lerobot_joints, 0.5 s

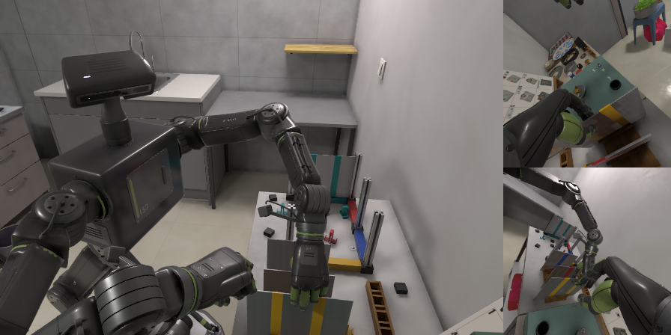R joints 65 66 -35 105 119 -74 -30, 434 -227 336, 12 32 -94, 33 88 34, 17, tips 15 31 124, 24 63 125, 6 63 125, -10 40 66, -21 40 59. L joints 106 11 -113 75 126 -42 -25, 523 -77 184, -1 2 -100, -25 97 2, 9, tips 15 -34 124, 24 -58 126, 6 -59 125, -10 -40 66, -21 -39 59. Torso joints 391. Base. Camera 605 -554 793, -33 80 -50, 93 37 0
{"right_j1.pos": 65.4, "right_j2.pos": 66.1, "right_j3.pos": -35.4, "right_j4.pos": 105.3, "right_j5.pos": 118.8, "right_j6.pos": -74.3, "right_j7.pos": -30.5, "right_grip.pos": 18, "right_thumb_x.pos": 14.9, "right_thumb_y.pos": 30.7, "right_thumb_z.pos": 124.3, "right_index_x.pos": 23.6, "right_index_y.pos": 62.7, "right_index_z.pos": 125.2, "right_middle_x.pos": 6.4, "right_middle_y.pos": 63.0, "right_middle_z.pos": 125.3, "right_ring_x.pos": -9.8, "right_ring_y.pos": 40.0, "right_ring_z.pos": 66.3, "right_little_x.pos": -20.9, "right_little_y.pos": 39.6, "right_little_z.pos": 59.4, "left_j1.pos": 106.2, "left_j2.pos": 10.6, "left_j3.pos": -113.5, "left_j4.pos": 75.2, "left_j5.pos": 126.3, "left_j6.pos": -41.5, "left_j7.pos": -25.2, "left_grip.pos": 10, "left_thumb_x.pos": 14.8, "left_thumb_y.pos": -34.2, "left_thumb_z.pos": 124.3, "left_index_x.pos": 23.6, "left_index_y.pos": -58.0, "left_index_z.pos": 125.8, "left_middle_x.pos": 6.5, "left_middle_y.pos": -59.3, "left_middle_z.pos": 125.3, "left_ring_x.pos": -10.0, "left_ring_y.pos": -40.5, "left_ring_z.pos": 66.1, "left_little_x.pos": -21.5, "left_little_y.pos": -39.2, "left_little_z.pos": 59.5, "t1.pos": 391.3, "forward.pos": 0.0, "left.pos": 0.0, "turn_left.pos": 0.0}

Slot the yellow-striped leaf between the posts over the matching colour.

{"right_j1.pos": 65.4, "right_j2.pos": 66.1, "right_j3.pos": -35.3, "right_j4.pos": 105.3, "right_j5.pos": 118.8, "right_j6.pos": -74.3, "right_j7.pos": -30.5, "right_grip.pos": 18, "right_thumb_x.pos": 15.0, "right_thumb_y.pos": 30.1, "right_thumb_z.pos": 124.2, "right_index_x.pos": 23.6, "right_index_y.pos": 62.7, "right_index_z.pos": 125.2, "right_middle_x.pos": 6.4, "right_middle_y.pos": 63.1, "right_middle_z.pos": 125.3, "right_ring_x.pos": -9.9, "right_ring_y.pos": 40.0, "right_ring_z.pos": 66.2, "right_little_x.pos": -20.6, "right_little_y.pos": 39.6, "right_little_z.pos": 59.6, "left_j1.pos": 105.7, "left_j2.pos": 10.6, "left_j3.pos": -113.7, "left_j4.pos": 75.5, "left_j5.pos": 125.6, "left_j6.pos": -40.8, "left_j7.pos": -24.9, "left_grip.pos": 0, "left_thumb_x.pos": 15.4, "left_thumb_y.pos": -42.0, "left_thumb_z.pos": 123.5, "left_index_x.pos": 23.4, "left_index_y.pos": -49.1, "left_index_z.pos": 125.2, "left_middle_x.pos": 6.5, "left_middle_y.pos": -51.1, "left_middle_z.pos": 125.4, "left_ring_x.pos": -10.2, "left_ring_y.pos": -40.9, "left_ring_z.pos": 65.7, "left_little_x.pos": -21.1, "left_little_y.pos": -39.2, "left_little_z.pos": 58.7, "t1.pos": 391.4, "forward.pos": 0.0, "left.pos": 0.1, "turn_left.pos": 0.0}
